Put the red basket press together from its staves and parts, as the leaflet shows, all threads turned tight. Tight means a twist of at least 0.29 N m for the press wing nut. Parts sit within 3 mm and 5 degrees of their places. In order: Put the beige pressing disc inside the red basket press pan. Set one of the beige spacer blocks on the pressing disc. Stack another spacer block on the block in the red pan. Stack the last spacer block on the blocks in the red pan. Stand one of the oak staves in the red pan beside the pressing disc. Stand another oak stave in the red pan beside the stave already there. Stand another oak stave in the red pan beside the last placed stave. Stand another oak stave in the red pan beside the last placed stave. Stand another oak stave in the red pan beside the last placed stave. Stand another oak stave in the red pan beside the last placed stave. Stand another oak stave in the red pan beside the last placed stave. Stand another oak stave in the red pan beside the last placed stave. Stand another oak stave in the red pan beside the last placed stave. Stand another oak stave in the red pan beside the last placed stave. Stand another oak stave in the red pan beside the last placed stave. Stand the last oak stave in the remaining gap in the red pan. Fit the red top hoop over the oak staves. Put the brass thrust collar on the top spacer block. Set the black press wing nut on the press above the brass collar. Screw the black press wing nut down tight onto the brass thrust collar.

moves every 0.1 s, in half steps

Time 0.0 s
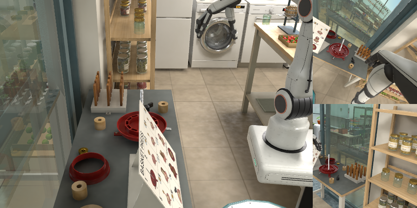C529 R576614618500600499400500510136t521485675i530648677m506649678r482650673l460647646e637558521

hold
Ri499500500m500498500
Ri497500500m500473498r500485502l500497502
Ri494500500m501437479r501441491l502469509
Ri493500499m502424446r502417458l509424494
Rm503447440r503432425l510415454
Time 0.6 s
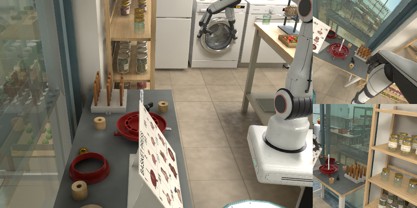C529 R576614618500600499400500510109t521484675i524647677m507582652r483586659l464606654e637558521

Rm502479459r502471436l506448436
Rm501496485r501495468l501487452
R500500498m500499492r501500493l500502483
Rm500500493r501500497l501501496
Rm500500495l501500497 B503498500
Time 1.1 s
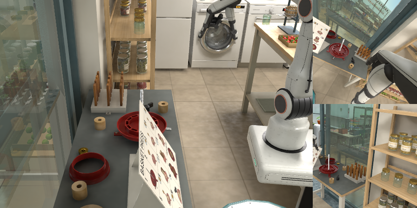C529 R576614618500600499400500510097t521484675i522643678m509562607r486557595l469554589e637558521

Rl501500497 B512492500
B523484500
Rl500501498 B534477500
B542472499
B547469499
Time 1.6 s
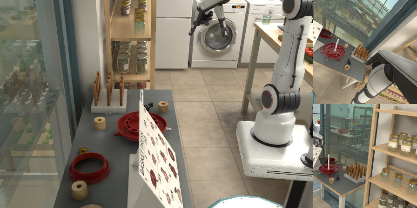C529 R563614628500600500400500510097t521484675i522643678m509562606r486557594l470555585e624558531

B550467500
B550467500
B547469499
B541473499
B533478500
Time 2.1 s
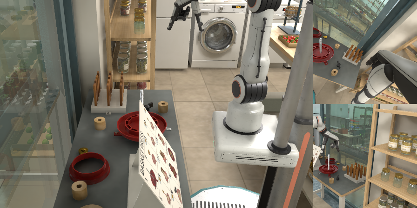C529 R539614649500600499400500510097t521484675i522643678m509562606r486557594l470555585e599558551

B523485500
B512492500
hold
hold
hold
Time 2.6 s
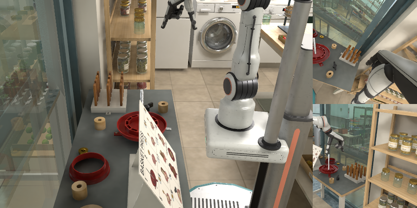C529 R533614653500600499400500510097t521484675i522643678m509562606r486557594l470555585e594558556

hold
hold
hold
R499500496i500501500
R489506479498496500500t500506501i500496500
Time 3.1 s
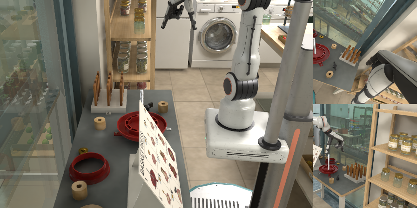C529 R533614652500600499400500510097t521485675i522643678m509562606r486557594l470555585e594558556

R475512457498494500500t500511501i500490500
R464518435498490500500t500514501i500488500
R455522418496488501500t500513500i500489500
R451524412494486501500t500512500i500488500
R450524410494486501500t500513500i500489500
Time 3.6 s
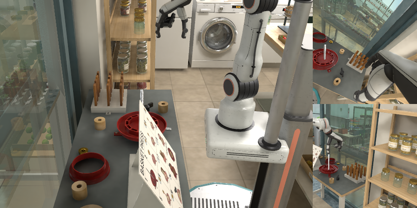C529 R522620633500600496400500499066t522506677i522623678m509562606r486557594l470555585e597558548

R451526412494486501500t500513500i500489500
R448526409492486501500t500511500i500489500
R448526409492486501500t500510500i500489500
R450526410492486501500t500510500i500495500
R451524412494488501500t500499500
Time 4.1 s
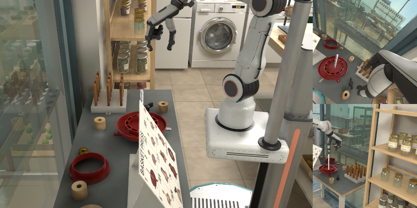C529 R509628608503600491401501486041t522523677i522609678m509562606r486557594l470555585e602559543

R448526411494488501500t500507500i500490499m500500498r499501498l501500498
R448526409492486503500t500501500i500498500m501500500r499500500l501500500
R448526411492486503500t500505500i500496500m500500501
R450526410492486501500t500501500i500504500m500500501l500500501
R448526409492486501500
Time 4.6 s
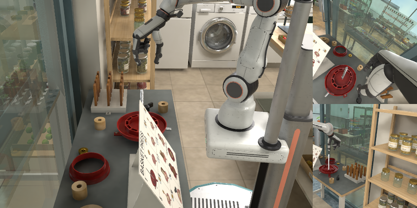C529 R495635583505599486404501473036t522526677i522606678m509562605r486557593l470555585e606559545

R448526411494488501500
R448526411494488501500i499500500
R448526411492486501500
R449526413492486501500
R448526411492488503500
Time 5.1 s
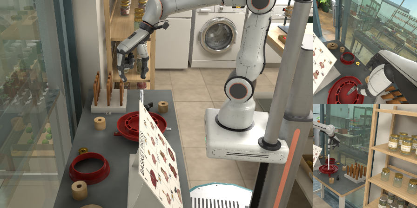C529 R482643558510598482408502460037t522526677i521607678m509562605r485557593l470555585e600558552

R448524411492488503500
R448526411494488501500
R448526409494488499500
R450526410492488499500
R452526410492486501500
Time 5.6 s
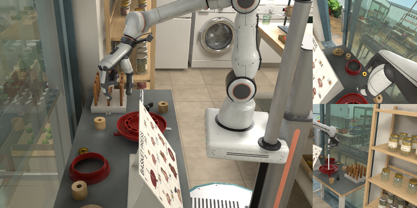C529 R468650533514597479414502449037t522526677i521607678m509562605r485557593l470555585e585558555

R456526407492486501500
R460526405492488501500
R466526404494488499500
R471524401494488499500
R475526401494488499500
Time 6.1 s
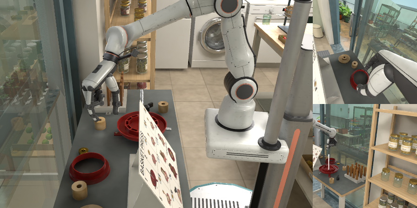C529 R459658506520595478422502438037t522526677i521607678m509562605r485557593l470555585e568561553

R479526402492488499500
R483524399492486499500
R487522401494488499500
R492522406494488499500
R496520418494490501500
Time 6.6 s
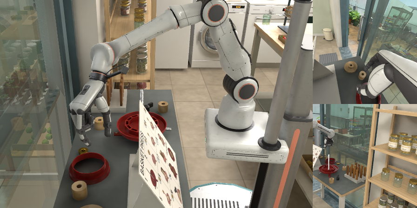C529 R456665479526594477430502428037t522526677i521607678m509562605r485557593l470555585e554568545

R497514440494494501500
R498506460496496501500
R499500482
R501500496
hold
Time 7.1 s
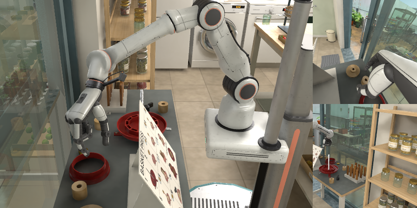C529 R456667471526593476432500426037t522526677i521607678m509562605r485557593l470555585e550570541

hold
hold
hold
R503496504
hold
R505496503
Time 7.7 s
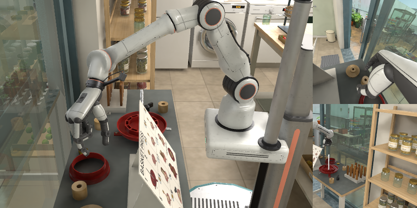C529 R456666472526593476432500427037t522526677i521607678m509562605r485557593l470555585e550570542

hold
hold
hold
R500512486
R499528466
R498546446
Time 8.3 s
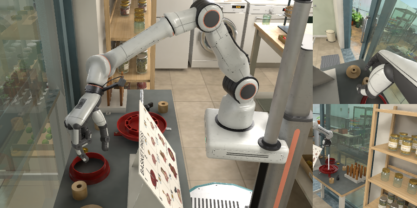C529 R455671466526593476432500426037t522526677i521607678m509562605r485557593l470555585e549571540

R496554434
R497562428
R497562428
R495560428
R496560430
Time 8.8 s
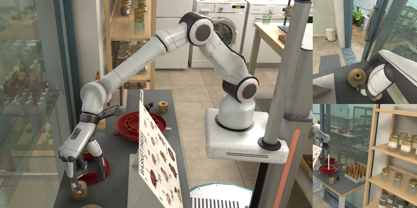C529 R454688447527593477433501426037t522526677i521607678m509562605r485557593l470555585e540581530

R497558440
R499552452
R498542472
R501534490
R500516500
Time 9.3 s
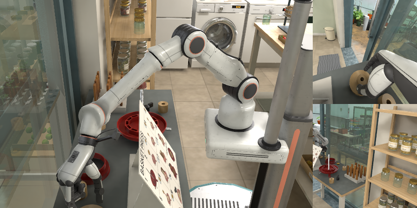C529 R453701438527593476432501426037t522526677i521607678m509562605r485557593l470555585e534589522

hold
R502496502498500500500
hold
hold
R500516502
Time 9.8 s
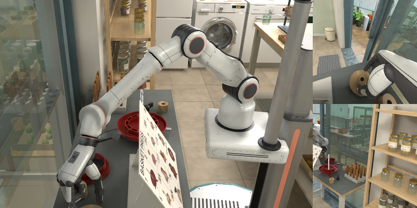C529 R453701437527593476432500426037t522526677i521607678m509562605r485557593l470555585e534589522

R500532502
R500536502
R500526502
R503514504
hold
hold
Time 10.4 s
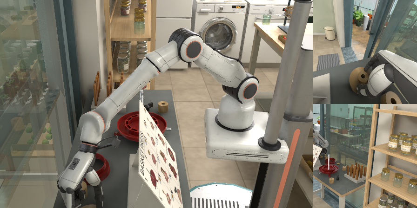C529 R453708438527593476432500426037t523526677i521607678m509562605r485557593l470555585e531593521

Rt499506500i500495500
Rt499511500i500489500
Rt499512500i500488500
R504504499t499506499i501495499l501500499
Rt499511497i501488497m500500496r500501497l501501497
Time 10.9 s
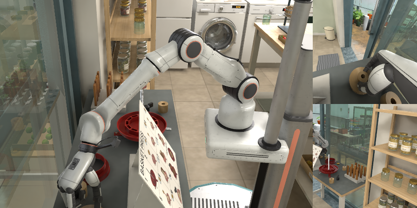C529 R453708438527593476432500426024t523535677i521599678m509562605r485557593l470555585e531593521

Rt500518495i503481495m500499495r500500496l501501496
R504490501t500519495i502480495m500500495r500500496l501501496
R505466503t501519496i503479495m500500495r500500496l501501496
R504438514t501520496m500500495r500501496
R506422529500502500500t501520495m500500496r500501496l500501497
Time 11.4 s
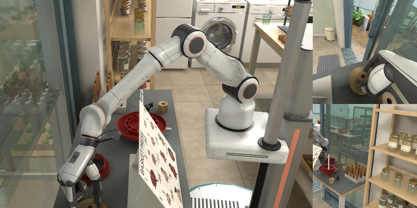C529 R454700439526593475432500427021t522537676i522597678m509561596r486557586l470557578e534589523

R510428553500504500500m500500496r500501496l500501497
R513440575500506500500m500500496r500501496l500501497
R515448589500506500500m500500496r500501496l500501497
R516452595502506498500
R516454597502506498500t502520495m500502498r500502498l500501497
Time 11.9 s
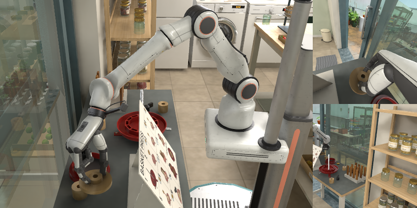C529 R456685460524593473427499431021t522537676i522597678m509562591r486559581l469559574e544576534

R517454599502506498500
R517454599502506498500
R517454601502506498500m500501499r499502499
R517454599502506498500
R517454599502506498500
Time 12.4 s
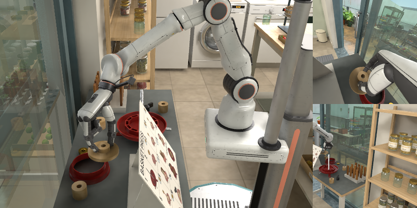C529 R460673487522593471423499437022t523537676i522597678m509564589r486561579l469560572e556566546

R517454599502504498500
R517454599502504498500
R517454599502506498500
R517454599502506498500
R516454597502506498500
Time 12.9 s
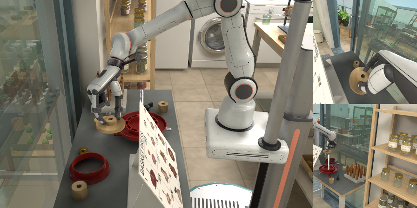C529 R464661513520593470419499442022t523537676i522597678m509564589r485561579l469560572e568561554

R517454599502506498500
R521454598502506498500
R523456598502506498500
R530454595502506498500
R540454591502506498500
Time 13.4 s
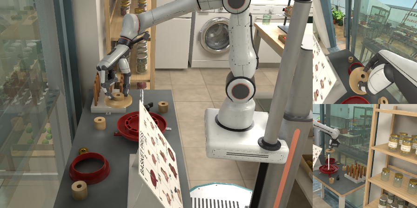C529 R470649538518593468415499448022t523537676i522597678m509564589r485561579l469560572e578559557

R553456585502506498500
R562458580502506498500
R565462569502506498500
R561470560502504498500
R552486549502502498500
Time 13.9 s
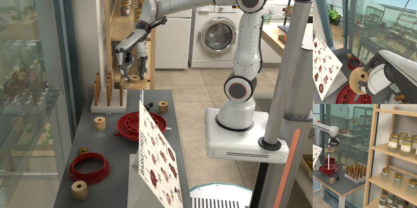C529 R485639557515593467412498453022t523537676i522597678m509564589r485561579l469560572e592558555

R537508535501502496500
R524526523
R512536512
R505530505
hold
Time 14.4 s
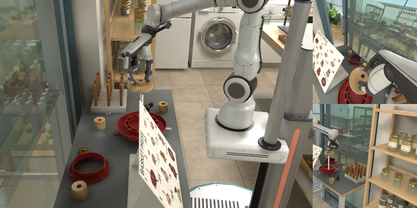C529 R490646561517593468411500454022t523537676i522597678m509564589r485561579l469560572e593558555

hold
R502498500
hold
R505504503
R511516506
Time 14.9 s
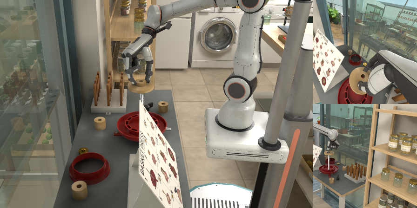C529 R490647562517593468411500454022t523537676i522597678m509564589r485561579l469560572e593558555

R513524506
R508526503
R502536502t503520495i502480495
R500554500
R502572500
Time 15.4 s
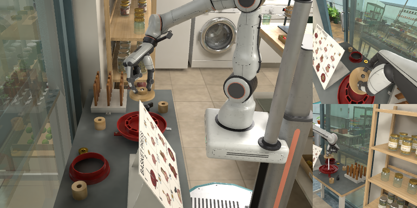C529 R491659562517593468411500454022t524537676i521597678m509564589r485561579l469560572e590558556

R502582500
R502588502
R502590500
R502590500
R502590500
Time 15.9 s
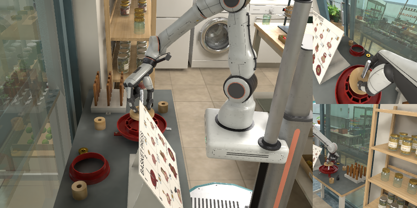C529 R491683562517593468411500453022t524537676i521597678m509564589r485561579l469560572e578559563

R502578502
R502560500
R502544500t500520495
R502530500
R502518500t500510498i501490498
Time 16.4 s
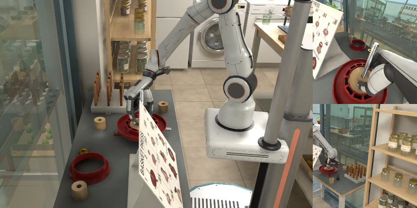C529 R492697562517593468411500454022t524537676i521597678m509564589r485561579l469560572e569563569

Rt501500500i500499500
Rt500499500i500501500
Rt500499500i500502500
Rt500498500i500502500
Rt500498500i500503500
Rt499493500i500507500m500498506r500497504l501498505
Rt498494500i500508500m500499508r500498504
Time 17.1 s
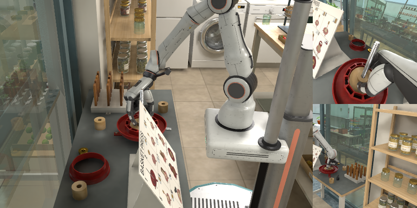C529 R492697562517593468411500454029t524532676i521602678m509563590r486560581l469559573e568563569

Rt498495500i500507500m500500508r500497509l501497508
Rt498497500i500504500m500500509r500499506l500499505
Rt498497500i501500500m500499507l500500504
Ri500497500m500499506r500500503l501500502
Rt498497500r500500503l501500502
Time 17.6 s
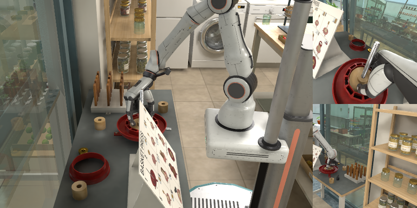C529 R492697562517593468411500454036t522528676i522608678m509562604r486558590l469556581e568563569

Rr500500503l501500502
Rr500500503l500500502
R500486502t498493500i500504500r500499502
R500462502l501499501
R502434500t500497500
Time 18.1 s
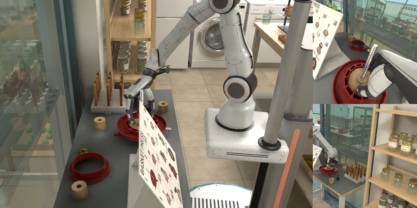C529 R491694562517593468411500454042t520522676i521609678m509562605r486557594l469556584e571562567

R502410498t501501500
R502398500
R500392500
R497392494
R494392487
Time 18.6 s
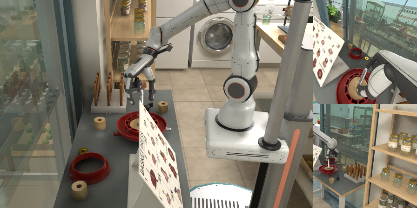C529 R491667562516594468411499454042t521522676i521610678m509562605r486557594l470555584e587558558

R488396475
R480406460
R469422444
R461442427
R455466416
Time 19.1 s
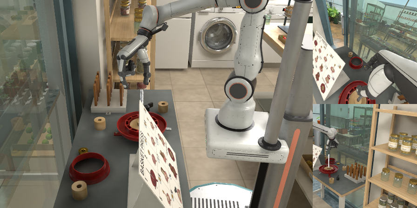C529 R485644549517593469411501454042t521522676i521610678m509562605r486557594l470555584e594558554

R452488410
R452504406
R452516408
R452522410
R452526408
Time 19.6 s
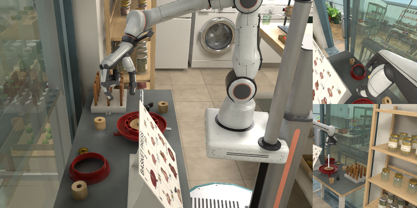C529 R472645524518593469412502453042t521522676i521610678m509562605r486557594l470555584e586558555

R450526408
R452526410
R452526408
R452526410
R452528410
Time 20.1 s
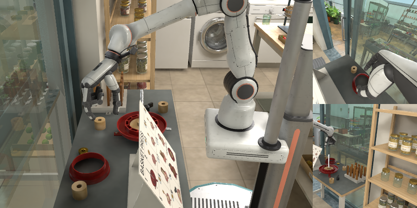C529 R458653499518593469412502453042t521522676i521610678m509562605r486557594l470555584e571561551

R452530410
R455538412
R458548419
R461560427
R466572434
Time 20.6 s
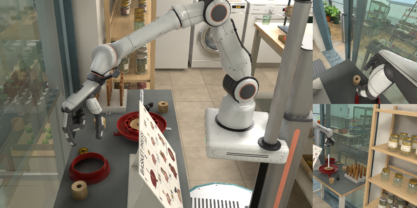C529 R447663477518593469412502453042t521522676i521610678m509562605r486557594l470555584e554568542

R472584448
R478594461
R486596474
R492594485
R497576496
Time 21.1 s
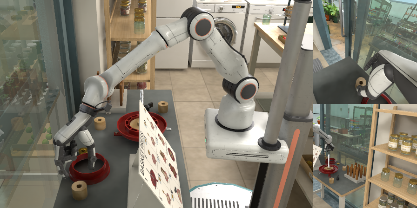C529 R440689464518593469412502453042t521522676i521610678m509562605r486557594l470555584e540578535

R500558502
R501534504
R503514504498502502500
hold
hold
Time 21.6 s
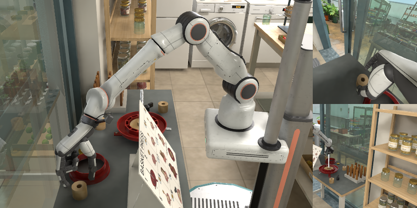C529 R440698464517593468411500454042t521522676i521610678m509562605r486557594l470555584e537581534

R500498502
hold
R502500502
R501512504
R501526506
R501530504
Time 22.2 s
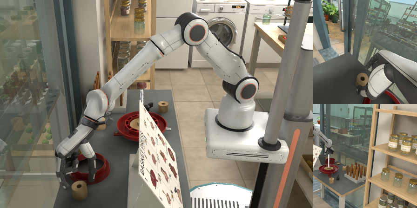C529 R440701465517593468411500454042t521522676i521610678m509562605r486557594l470555584e536583533

R502526502
R502524502
R503522504
hold
R502500502
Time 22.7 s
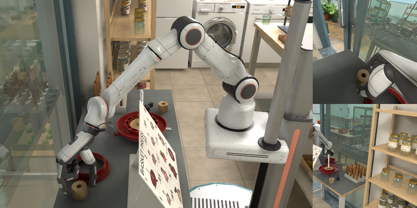C529 R440707465517593468411500454042t521522676i521610678m509562605r486557594l470555584e533585533

hold
Rt500504500i500498500
Rt500509500i500492500
Rt500513500i500489500
Rt500501500i500499500
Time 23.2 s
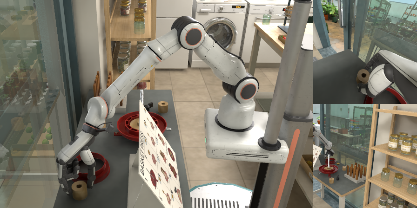C529 R440707465516593468411500454028t521532676i521602678m509562605r486557594l470555584e533585533

Rt501506499i501494499m500500498r500500498l500500499
Rt501513498i501487498m500499495r500500496l501500496
R502494502t501519496i502481496r500500496
R502474502i502484497m500500495r500500496l501501496
R503450506t502518496i502483496m500500495r500500496l501501496
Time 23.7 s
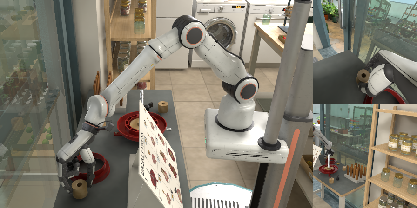C529 R440704465516593468411500454025t521534676i522600678m509561599r486557589l470556580e534584533

R509430519r500501496
R519426534i502482496m500500496r500501496l500501497
R530432554m500500496r500501496l500501497
R539442573
R546450580m500501496r500501497l500501497
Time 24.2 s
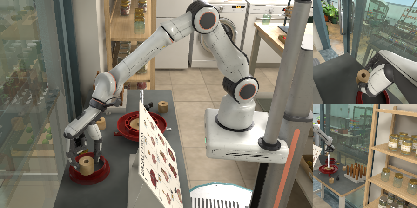C529 R447687478515593468411499455025t521534676i522600678m509561593r486558583l470558575e546573540

R547452584
R547452584m500502498r499502498l500501498
R547452584
R547454584
R547452586m500501499r500502499l500501500
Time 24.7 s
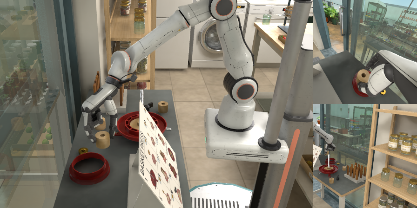C529 R459674500515593467411498455026t521534676i522600678m509563590r486560580l469559572e563563550

R547452586
R549452586
R546454582
R547452584
R547452584
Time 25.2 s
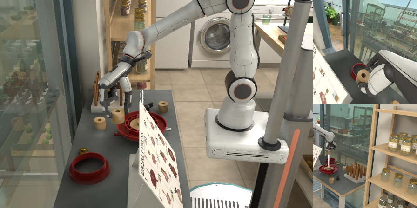C529 R471661523515593467411498455026t521534676i522600678m509564589r486561580l469560572e580559555

R547452586
R547454584
R545454582
R545452582
R545452584
